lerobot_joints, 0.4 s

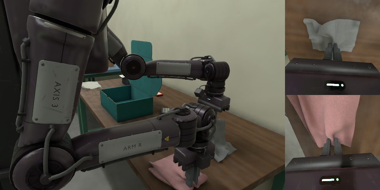R joints -20 2 -6 112 -16 -92 104, 342 -170 20, 0 0 -100, 99 15 0, 9. L joints 38 -14 -8 52 -82 -96 106, 532 -2 91, 0 0 -100, -16 99 0, 4. Torso joints 826. Base. Camera 50 -548 446, 32 89 -33, 94 -34 0
{"right_j1.pos": -20.1, "right_j2.pos": 1.8, "right_j3.pos": -6.4, "right_j4.pos": 112.0, "right_j5.pos": -16.4, "right_j6.pos": -91.6, "right_j7.pos": 104.3, "right_grip.pos": 8, "left_j1.pos": 37.6, "left_j2.pos": -14.1, "left_j3.pos": -8.4, "left_j4.pos": 51.6, "left_j5.pos": -81.8, "left_j6.pos": -95.9, "left_j7.pos": 106.2, "left_grip.pos": 4, "t1.pos": 826.4, "forward.pos": 0.0, "left.pos": 0.0, "turn_left.pos": 0.0}

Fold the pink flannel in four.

{"right_j1.pos": -20.1, "right_j2.pos": 1.6, "right_j3.pos": -6.2, "right_j4.pos": 112.2, "right_j5.pos": -16.2, "right_j6.pos": -91.8, "right_j7.pos": 104.0, "right_grip.pos": 5, "left_j1.pos": 37.5, "left_j2.pos": -14.3, "left_j3.pos": -8.1, "left_j4.pos": 51.8, "left_j5.pos": -81.7, "left_j6.pos": -96.3, "left_j7.pos": 105.9, "left_grip.pos": 5, "t1.pos": 831.8, "forward.pos": 0.0, "left.pos": 0.0, "turn_left.pos": 0.0}
